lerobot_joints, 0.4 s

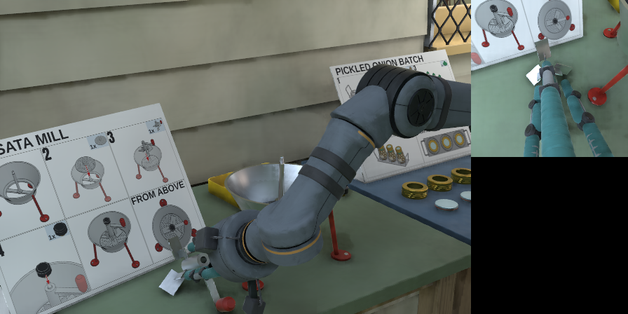R joints -64 -29 70 67 -88 82 74, 351 604 71, 84 -1 -54, 31 -81 50, 40. Torso joints 691. Base. Camera -533 1088 616, 80 -50 -34, -53 -85 0
{"j1.pos": -64.2, "j2.pos": -29.0, "j3.pos": 69.5, "j4.pos": 67.5, "j5.pos": -87.6, "j6.pos": 81.9, "j7.pos": 73.6, "grip.pos": 31, "t1.pos": 691.2, "forward.pos": 0.0, "left.pos": 0.0, "turn_left.pos": 0.0}

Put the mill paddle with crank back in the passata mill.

{"j1.pos": -64.2, "j2.pos": -29.1, "j3.pos": 69.4, "j4.pos": 67.5, "j5.pos": -87.6, "j6.pos": 81.8, "j7.pos": 73.6, "grip.pos": 11, "t1.pos": 691.2, "forward.pos": 0.0, "left.pos": 0.1, "turn_left.pos": 0.0}
